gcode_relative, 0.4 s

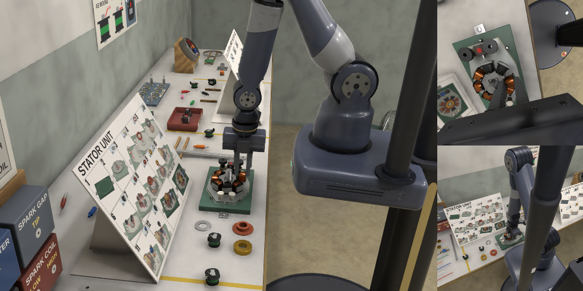R 308 56 872, 1 0 -100, -99 -12 -1, 19. Base. Camera 148 1086 1483, 19 -87 -46, -97 -22 2

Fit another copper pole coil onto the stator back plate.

G91 G1 X-0.3 Y-0.6 Z-10.7 A0.1 B0.2 C0.1 S17.4
